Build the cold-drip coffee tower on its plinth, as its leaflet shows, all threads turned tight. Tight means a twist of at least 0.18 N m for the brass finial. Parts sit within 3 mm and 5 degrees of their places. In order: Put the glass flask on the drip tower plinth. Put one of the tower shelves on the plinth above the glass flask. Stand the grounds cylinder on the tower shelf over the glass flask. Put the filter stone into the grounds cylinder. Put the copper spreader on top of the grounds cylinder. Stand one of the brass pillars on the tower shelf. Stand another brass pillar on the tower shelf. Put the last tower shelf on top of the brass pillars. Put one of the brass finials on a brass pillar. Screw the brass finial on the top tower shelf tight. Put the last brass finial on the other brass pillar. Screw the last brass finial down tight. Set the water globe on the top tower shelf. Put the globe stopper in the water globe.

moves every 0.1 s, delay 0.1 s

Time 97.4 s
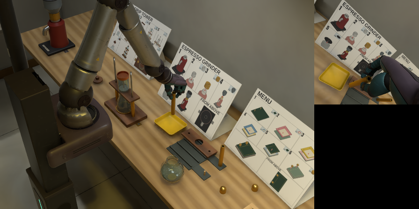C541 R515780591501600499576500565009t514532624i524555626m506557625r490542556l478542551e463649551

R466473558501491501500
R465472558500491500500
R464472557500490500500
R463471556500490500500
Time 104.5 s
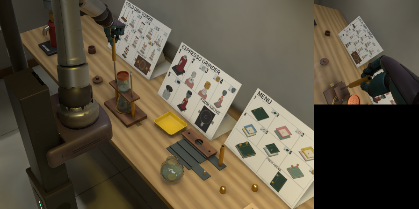C541 R448751648501600500539499592008t514533624i524555626m506557625r489543556l478542551e426644554

R500495498
R500496499
hold
hold
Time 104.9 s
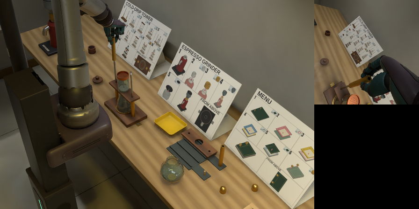C541 R448750648501600500539500592008t514533624i524555626m506557625r489543556l478542551e426643553

hold
R500500499
R500501500
R500504500
R500505499
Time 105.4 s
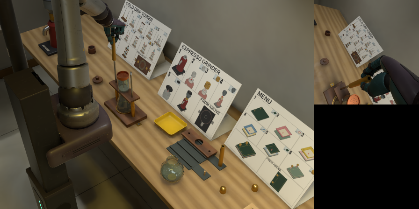C541 R448751648501600500539500592008t514533624i524555626m506557625r489543556l478542551e426644553

R500504498
hold
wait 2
R500499498
R500496498
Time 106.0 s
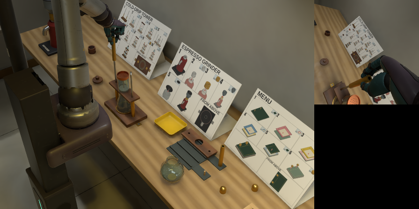C541 R449751648501600500539500592008t514533624i524555626m506557625r489543556l478542551e426644554

R500495498
hold
hold
hold
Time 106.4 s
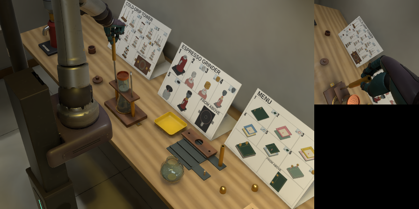C541 R449750648501600500539500592008t514533624i524555626m506558625r489543556l478542551e426644553

hold
R499500499
R499502500
R499504500
R500505499
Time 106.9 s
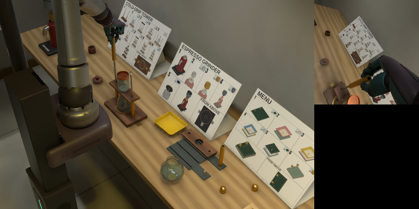C541 R448751648501600500539500592008t514533624i524555626m506558625r489543556l478542551e426644553

R500504499
hold
hold
hold
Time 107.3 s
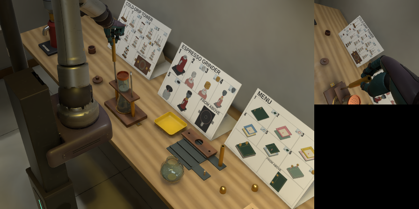C541 R448752648501600500539500592008t514533624i524555626m506558625r489543556l478542551e426644555

R499511496502501499500
R498523494503501499500
R498535494503500499500
R499538496502500499500
R500540498
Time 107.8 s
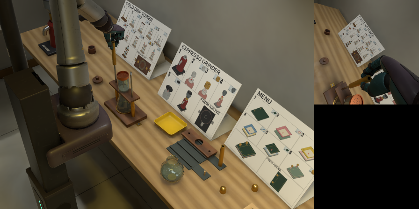C541 R448758647501600502539497592008t514533624i524555626m506558625r489543556l478542551e422646558

R500540498
R500541498
R500540498
R501536498
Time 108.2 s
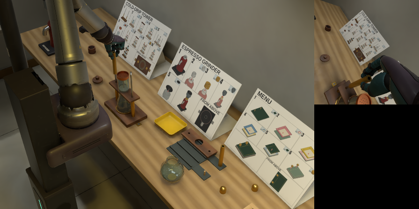C541 R448772647502600503539497592008t514533624i524555626m506558625r489543556l478542551e416652569

R500530498
R500519499
hold
hold
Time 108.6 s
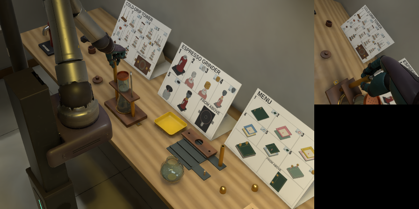C541 R448783647502600503539497592008t514533624i524555626m506558625r489543556l478542551e413659577

hold
Rt501509497i499495498m500496498
R500499498t500503499i500498499m500499499
Rt500499500i500501500m500501500
Rt500497500i500503500m500504500
R500499499t500495500i500505500m500505500
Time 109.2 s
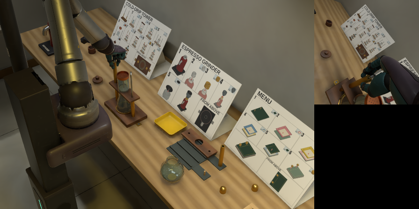C541 R448783647502600503539496592011t514532624i524557626m506559625r489543556l478542551e412660577

Rt501489500i500514500m500512500r500498503l500498504
Rt501494500m500509500r501497504l500499503
Ri500508500r501498506l501498506
Rt500501500m500501500r500500504l500500503
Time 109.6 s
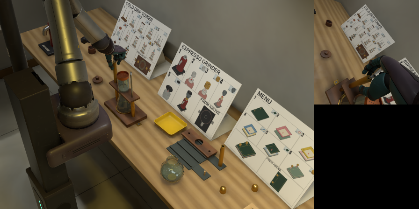C541 R448783647502600503539496592031t515523624i524570626m506569625r490540559l478541554e412660577

R500492499t500492500i500508500m500509500r500500503l500500503
R500480499r500500502l500500502
R501464498r500500502
R502451496r500500502
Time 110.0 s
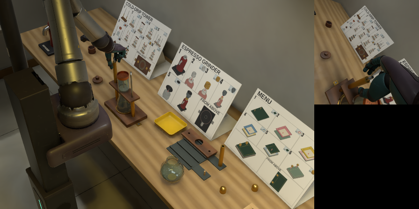C541 R448780647502600503539496592045t515517624i524577626m506577625r490540564l478540558e413658576

R508443490500502500500r500500502l501500501
R517442483500503500500
R528450473500506500500l500499501
R539463465500507501500l500499501
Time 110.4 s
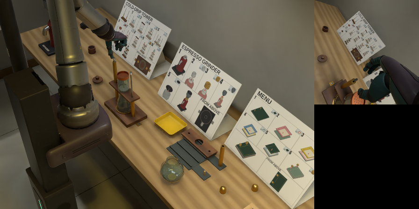C541 R451762644502600503541496591048t515515624i524578626m506578625r490540566l479540559e420648562

R546479457500509501500
R551494454499510501500
R552506452499510500500
R553514452499510500500
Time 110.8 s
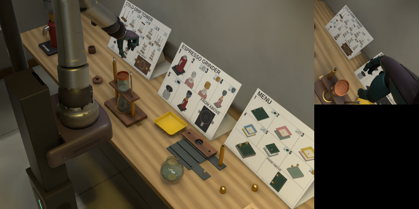C541 R467755631502600503551497586048t515515624i524578626m506578625r490540566l479539560e428642549

R553519452500510500500
R552522452500510501500
R551524453500510501500
R551525453500510500500
